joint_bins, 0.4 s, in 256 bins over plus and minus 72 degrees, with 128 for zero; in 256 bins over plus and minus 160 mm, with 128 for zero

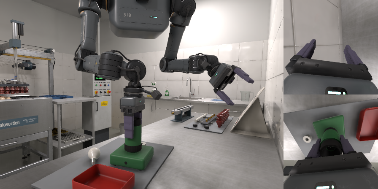R joints 11 5 -24 80 -73 -81 -142, 383 -78 112, 0 0 -100, 85 -52 0, 58. L joints -31 -6 9 123 -2 -37 99, 415 301 253, 81 11 -58, -54 -26 -80, 94. Torso joints 740. Base. Camera 957 -158 282, -98 18 -7, 18 98 1

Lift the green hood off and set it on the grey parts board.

128 128 128 128 128 128 128 193 128 128 128 128 128 128 128 255 128 128 128 128
